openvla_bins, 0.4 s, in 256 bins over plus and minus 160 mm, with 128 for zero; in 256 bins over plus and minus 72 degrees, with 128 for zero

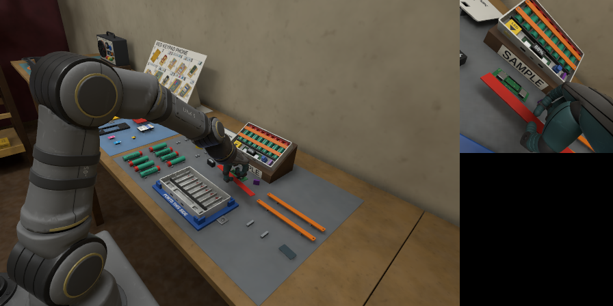R 16 81 790, -7 85 52, 83 -24 50, 6, tips 15 26 90, 16 50 92, 5 38 54. Base. Camera 508, 6 -85 -52

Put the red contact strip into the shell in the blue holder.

126 105 112 152 108 145 0 128 128 128 128 128 128 128 128 128 128 128 128
